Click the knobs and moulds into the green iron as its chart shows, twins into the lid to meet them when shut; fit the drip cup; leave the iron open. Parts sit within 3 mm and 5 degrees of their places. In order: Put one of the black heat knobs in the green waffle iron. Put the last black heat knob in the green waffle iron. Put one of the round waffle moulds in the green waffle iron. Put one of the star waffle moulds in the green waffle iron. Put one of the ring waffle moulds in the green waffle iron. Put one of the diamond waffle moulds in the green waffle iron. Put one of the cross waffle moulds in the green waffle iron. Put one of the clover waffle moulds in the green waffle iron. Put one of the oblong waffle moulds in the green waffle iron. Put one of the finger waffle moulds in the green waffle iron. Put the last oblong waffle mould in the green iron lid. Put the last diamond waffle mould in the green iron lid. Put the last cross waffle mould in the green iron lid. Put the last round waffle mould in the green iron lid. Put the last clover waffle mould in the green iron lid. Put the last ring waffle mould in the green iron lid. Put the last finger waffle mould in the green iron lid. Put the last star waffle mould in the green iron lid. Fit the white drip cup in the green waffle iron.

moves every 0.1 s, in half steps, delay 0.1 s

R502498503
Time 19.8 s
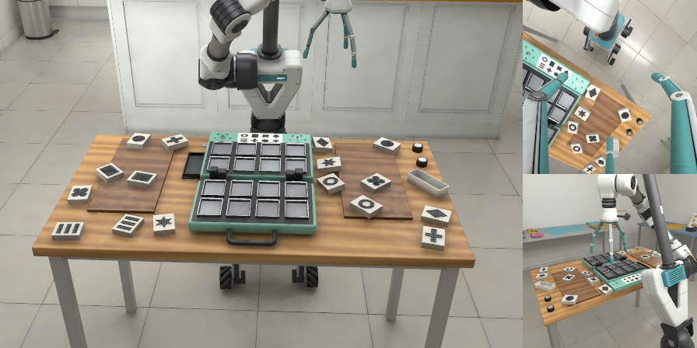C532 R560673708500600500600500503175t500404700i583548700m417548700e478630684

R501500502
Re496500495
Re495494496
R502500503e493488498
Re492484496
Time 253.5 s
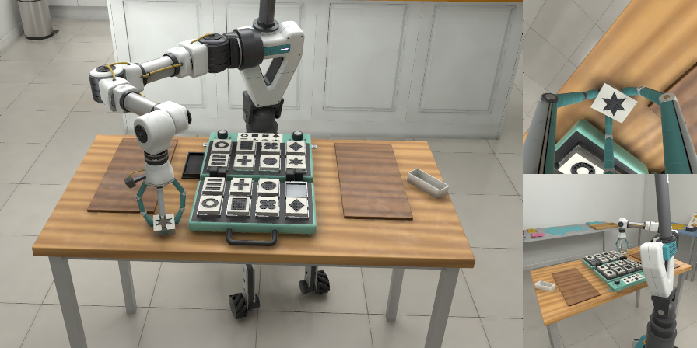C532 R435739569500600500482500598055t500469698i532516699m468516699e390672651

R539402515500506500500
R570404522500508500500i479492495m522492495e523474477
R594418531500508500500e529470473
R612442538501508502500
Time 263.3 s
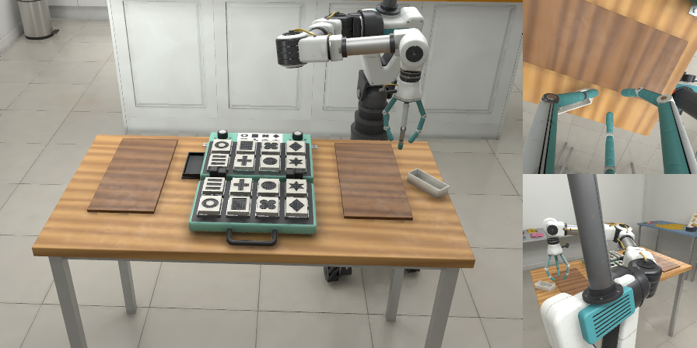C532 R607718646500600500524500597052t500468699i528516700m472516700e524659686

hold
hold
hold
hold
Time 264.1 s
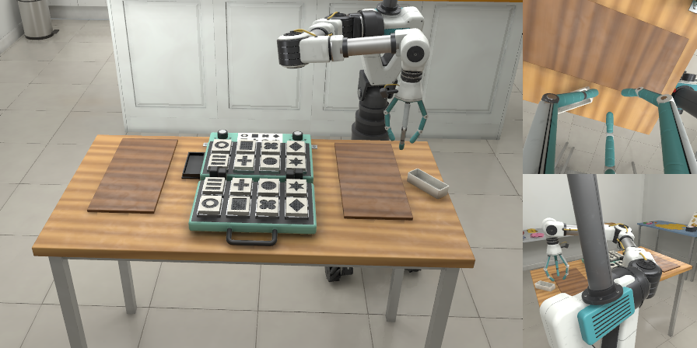C532 R608718645500600500526500597053t500467699i528516700m472516700e526659687

R517500444500536500500t500498500i502501500m498501500
R523500432498542501500t500495500i505503500m495503500
R524502429498544501500t500498500i502501500
R525502428498546501500t500492500i507504500m492504500e555498480
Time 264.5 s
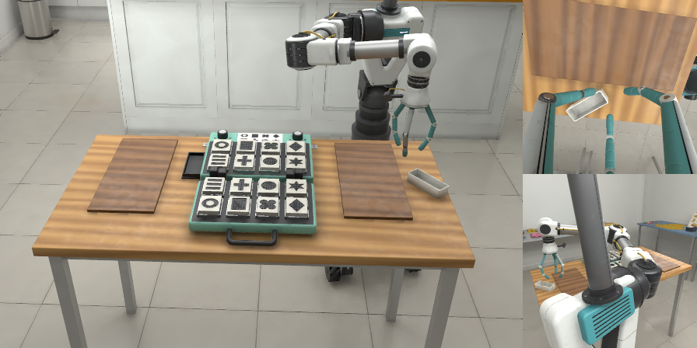C532 R611718634500600500547500588065t500461699i534519700m467519700e532659684

R525506428500546500500t500488500i511506500m490506500e557500482
R524510429497546500500t500484500i514508500m486508500e558504481
R522516433497544500500t500483500i515509500m485509500e559506482
R518524448497538500500t500483500i515509500m485509500
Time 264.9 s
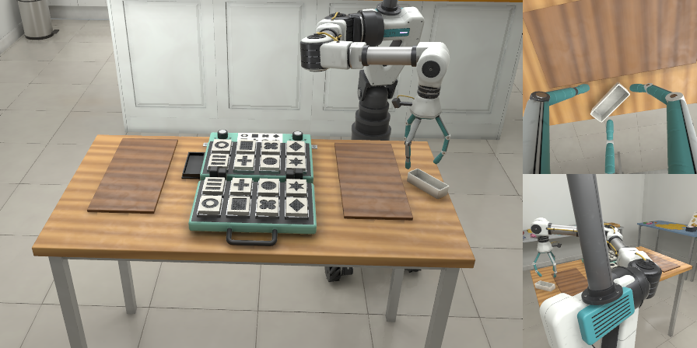C532 R615720621500600500570500571096t500445699i547527700m453527700e543659680

R513528465497530500500t500484500i515509500m485508500
R506528485498518501500t500484500i515509500m485508500
R502522496t500484500i515508500m485508500
R501512502t500488500
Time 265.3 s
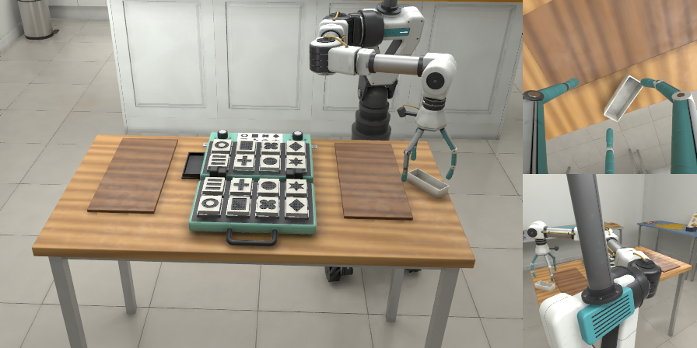C532 R616726615500600500581500558141t500423700i567539700m433538700e550661678

R502506503t500494500i505503499m495503499
hold
hold
hold
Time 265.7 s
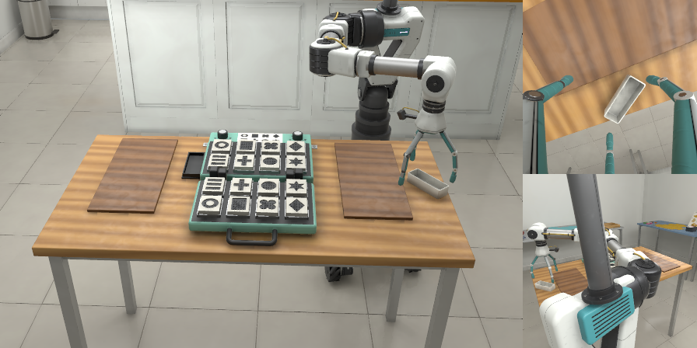C532 R617727615499600500581501558159t500414700i574543699m426542699e550662678

R500518503
R500538503t500502500i498499500m502499500
R500552503t500503501i495497502m506497502
R500546503500500497500t500509502i487493503m513493503
R500528503t500501500i497498501m503498501
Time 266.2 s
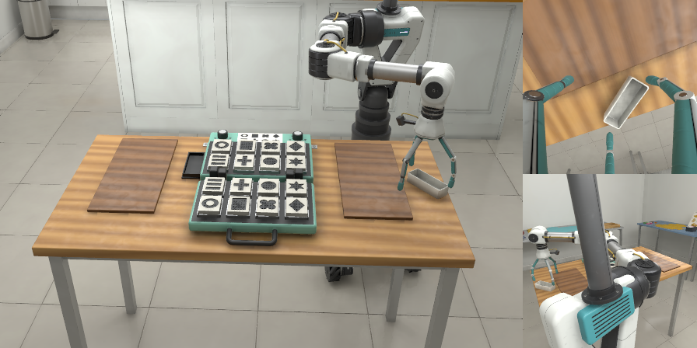C532 R616733615499600500581501558154t500416700i572542700m428541700e549665678

Rt500505501i493496501m507496501
Rt500496499i506504498m494504498
R502500503t500499499i505503498m496503498
Rt500504498
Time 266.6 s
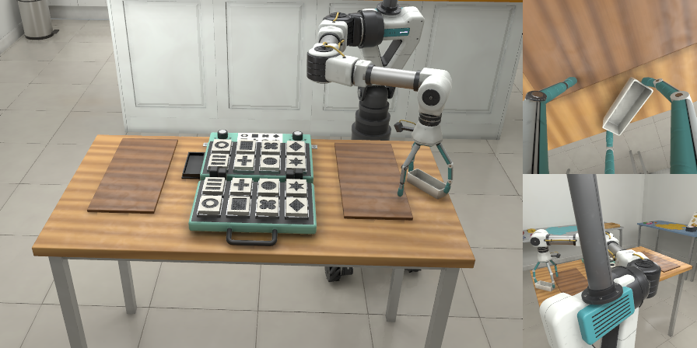C532 R616737615501600500581499558143t500421701i567538701m433538701e548667678

Rt500500499i498499500m503499500
Rt500506501i487493502m513493502
Rt500504500i496498500m505497500
Ri502501500m499500500
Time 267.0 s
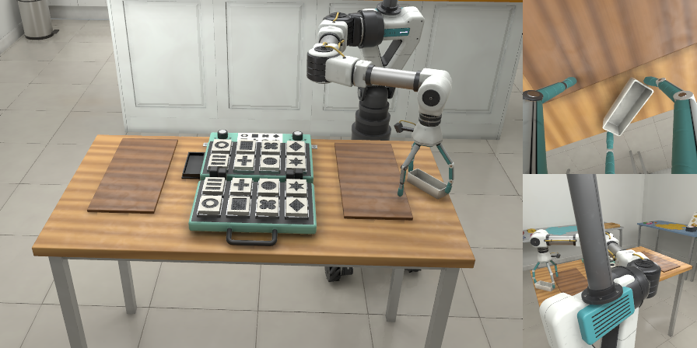C532 R616737615501600500581499558143t500421700i567539700m433539700e548668678

Rt500500499i497499500m503499500
Rt500506502i487493502m513493502
Rt500516501i476487501m524487501
Rt500517501i474487501m526487501
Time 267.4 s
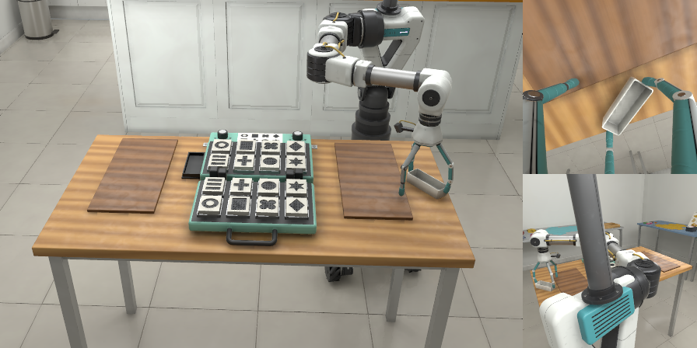C532 R616737615501600500581499558137t500427700i567537700m434536700e548668678

Rt500509500i476491501m523491501
Rt500486499i498506500m500507500
Ri498507499m500508499
Ri497508499m501509499
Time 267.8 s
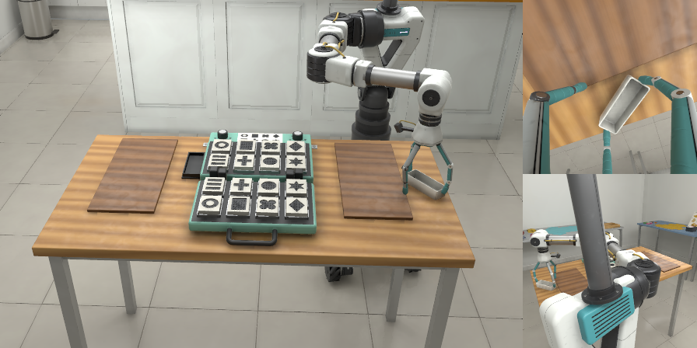C532 R616737615501600500581499558125t500438701i566531700m435530700e548668678

Ri496505499m503506499
Ri496503500m504503500
Ri496500501m505501501
Ri495498501m506499501
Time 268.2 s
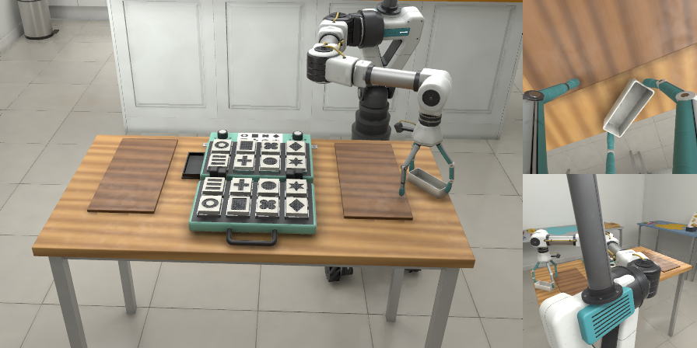C532 R616737615501600500581499558140t500427700i566541698m433541698e548668678

Rm506498501
R501494502i494497501m506497501
R501480502i494497501m507496501
R498458504498502501500i493496502
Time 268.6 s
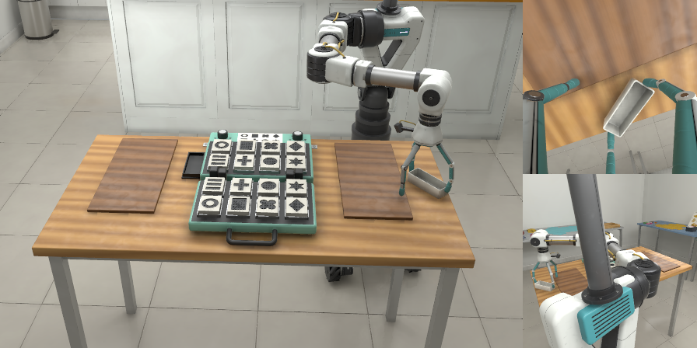C532 R616737615501600500581499558139t500427700i566540699m434540699e548668678

R485430507498506501500m507496502e492464503
R466410511500510500500m508497502e477454510
R435410517500512500500i492498501
R409422522500512500500i492498501m509498501
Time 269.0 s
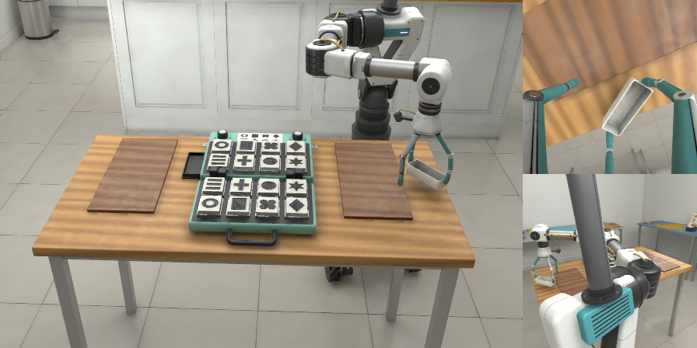C532 R614727615500600499583500556137t500427700i566537700m434538700e546662679

R388446525500512500500i491498501
R379466527501512502500m509497501
R375480528501512502500i490497501e406498545
R375490528503514500500m510498501
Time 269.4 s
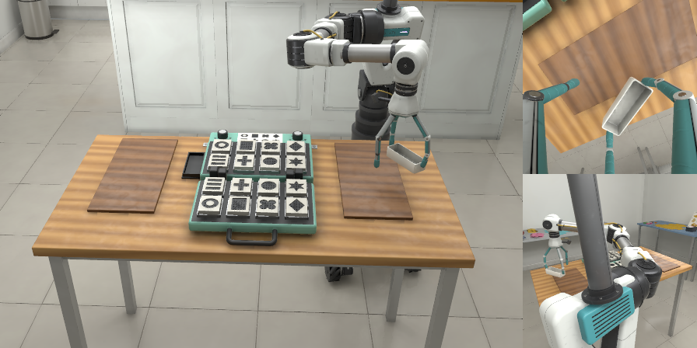C532 R595716619500600499587500549137t500427700i566537700m434537700e531658685

R375494528502514499500
R375498528501512502500i489498501
R373498529501512502500m511498501
R375496530501512502500e423510561
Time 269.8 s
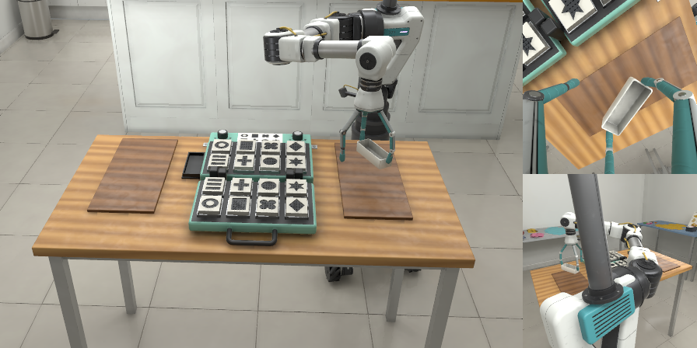C532 R572715624501600500591500542136t500427700i566537700m434537700e514659694

R376496529500514500500e427510563
R375496528500514500500i488498501m512498501e435506563
R375496528501512502500
R373498529501512502500m513499500
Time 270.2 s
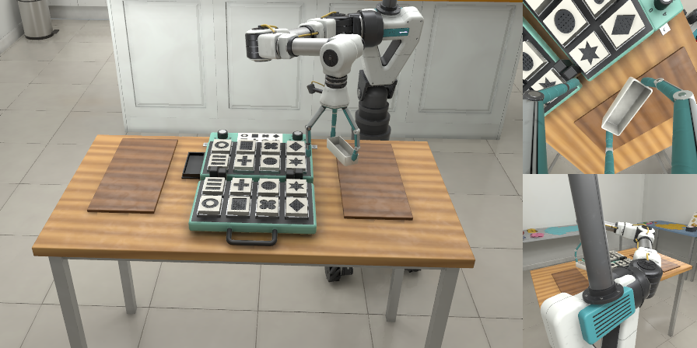C532 R549715629501600500594500534136t500427700i566537700m434537700e500661706

R375498528501512502500i487499500
R375498528500514500500
R375496528498512501500i486499501m513498501
R373496529498512501500m514498501
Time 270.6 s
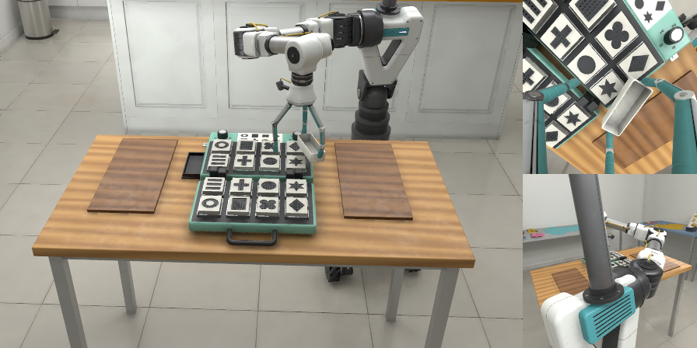C532 R526715633501600500596499527137t500427700i566537699m434537699e491663717

R373496529501512502500
R373496529501514502500i485498502m515498502
R375496528501514502500
R375496530498514501500i485497502e480504536
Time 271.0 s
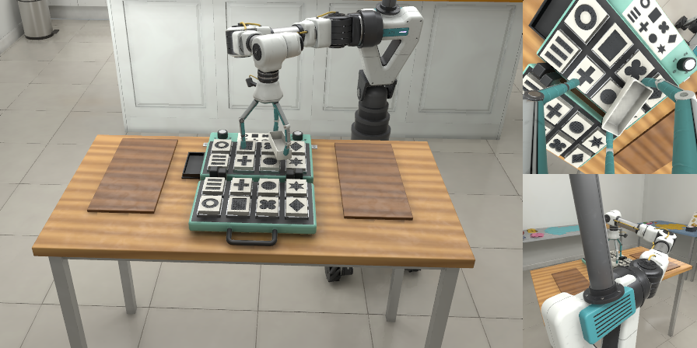C532 R502715638501600500598499519137t500427700i566538699m435537699e485666726

R376496529498512501500e484502532
R375496528498512501500i484497502m516498502e488502524
R375498528501512502500e494500515
R375498528501514502500i484497501
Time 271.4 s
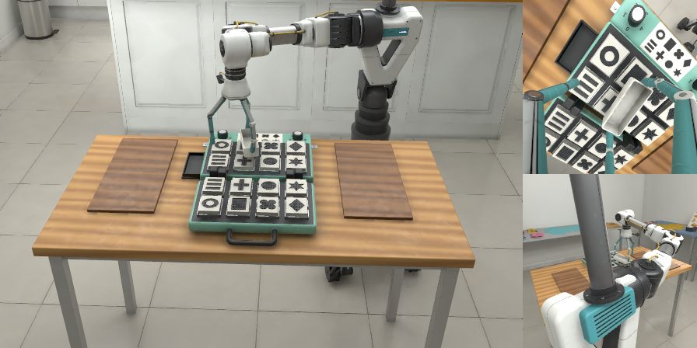C532 R479715643501600500599499511137t500427700i565538699m434537699e481667733

R373502529500514503500m517497502
R376506529498514501500i483496501
R379518530500512503500
R388530525500512503500m518496501
